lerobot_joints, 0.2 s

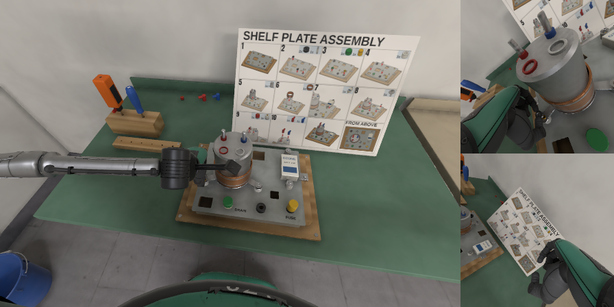R joints 49 68 -5 114 83 -99 11, 428 -331 411, 0 0 -100, 94 34 0, 10, tips 18 29 107, 17 65 108, 6 44 74, -10 40 66, -22 39 59. L joints 65 56 -92 132 22 -81 92, 386 135 80, 0 0 -100, -99 -14 0, 4, tips 18 -32 107, 19 -59 108, 7 -43 68, -10 -41 60, -22 -41 54. Torso joints 308. Base. Head 8 48. Camera 105 11 557, 61 9 -78, 14 -99 -1
{"right_j1.pos": 49.4, "right_j2.pos": 67.7, "right_j3.pos": -4.8, "right_j4.pos": 114.1, "right_j5.pos": 83.2, "right_j6.pos": -98.9, "right_j7.pos": 10.8, "right_grip.pos": 11, "right_thumb_x.pos": 17.6, "right_thumb_y.pos": 29.0, "right_thumb_z.pos": 106.6, "right_index_x.pos": 17.5, "right_index_y.pos": 65.3, "right_index_z.pos": 108.3, "right_middle_x.pos": 6.3, "right_middle_y.pos": 43.5, "right_middle_z.pos": 74.0, "right_ring_x.pos": -10.0, "right_ring_y.pos": 40.0, "right_ring_z.pos": 65.9, "right_little_x.pos": -21.7, "right_little_y.pos": 39.1, "right_little_z.pos": 59.1, "left_j1.pos": 64.5, "left_j2.pos": 56.1, "left_j3.pos": -92.4, "left_j4.pos": 132.1, "left_j5.pos": 22.4, "left_j6.pos": -81.3, "left_j7.pos": 92.4, "left_grip.pos": 4, "left_thumb_x.pos": 18.2, "left_thumb_y.pos": -32.4, "left_thumb_z.pos": 106.6, "left_index_x.pos": 18.8, "left_index_y.pos": -58.6, "left_index_z.pos": 108.4, "left_middle_x.pos": 6.5, "left_middle_y.pos": -43.4, "left_middle_z.pos": 68.0, "left_ring_x.pos": -9.6, "left_ring_y.pos": -40.8, "left_ring_z.pos": 60.3, "left_little_x.pos": -21.5, "left_little_y.pos": -40.6, "left_little_z.pos": 54.4, "t1.pos": 308.1, "forward.pos": 0.0, "left.pos": 0.0, "turn_left.pos": 0.0, "pan.pos": 8.1, "tilt.pos": 48.1}

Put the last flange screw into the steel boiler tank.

{"right_j1.pos": 49.4, "right_j2.pos": 67.7, "right_j3.pos": -4.8, "right_j4.pos": 114.1, "right_j5.pos": 83.2, "right_j6.pos": -98.9, "right_j7.pos": 10.8, "right_grip.pos": 11, "right_thumb_x.pos": 17.7, "right_thumb_y.pos": 28.6, "right_thumb_z.pos": 106.6, "right_index_x.pos": 17.5, "right_index_y.pos": 64.6, "right_index_z.pos": 108.2, "right_middle_x.pos": 6.3, "right_middle_y.pos": 43.7, "right_middle_z.pos": 73.8, "right_ring_x.pos": -10.1, "right_ring_y.pos": 39.8, "right_ring_z.pos": 65.5, "right_little_x.pos": -21.2, "right_little_y.pos": 39.7, "right_little_z.pos": 58.6, "left_j1.pos": 64.2, "left_j2.pos": 55.8, "left_j3.pos": -92.6, "left_j4.pos": 131.4, "left_j5.pos": 22.0, "left_j6.pos": -80.8, "left_j7.pos": 92.4, "left_grip.pos": 0, "left_thumb_x.pos": 18.2, "left_thumb_y.pos": -34.2, "left_thumb_z.pos": 104.8, "left_index_x.pos": 19.3, "left_index_y.pos": -54.3, "left_index_z.pos": 106.3, "left_middle_x.pos": 6.5, "left_middle_y.pos": -43.4, "left_middle_z.pos": 68.2, "left_ring_x.pos": -9.7, "left_ring_y.pos": -41.0, "left_ring_z.pos": 60.3, "left_little_x.pos": -21.1, "left_little_y.pos": -40.1, "left_little_z.pos": 54.6, "t1.pos": 308.1, "forward.pos": 0.0, "left.pos": -0.1, "turn_left.pos": 0.0, "pan.pos": 8.2, "tilt.pos": 48.1}
